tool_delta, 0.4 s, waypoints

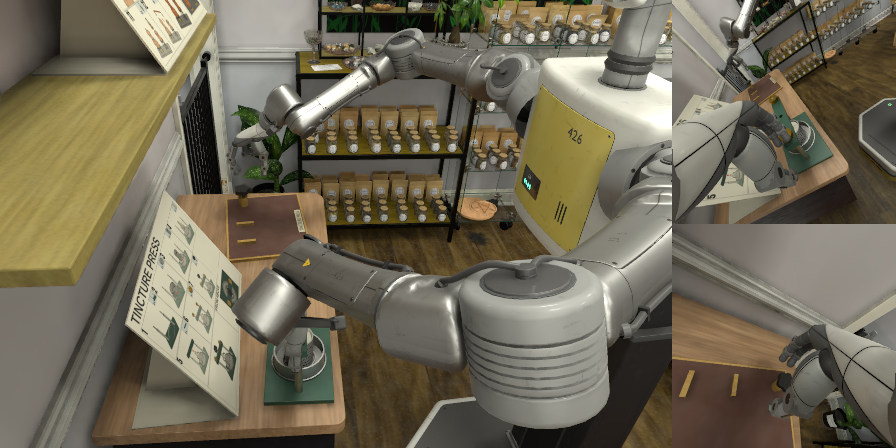R -227 674 1265, 1 100 0, -96 1 28, 61, tips 12 12 134, 26 89 135, 7 90 136, -11 43 71. L -51 647 583, 8 100 2, 9 1 -100, 44, tips 14 -21 134, 26 -81 135, 7 -81 135, -11 -44 72. Base. Camera 1600, 1 56 83, 100 -2 0

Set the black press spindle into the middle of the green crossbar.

R436547538499500518501t500499500i500501500m500500500r500500500 L499514499502501466501t500500500i500500500m500500500r500500499
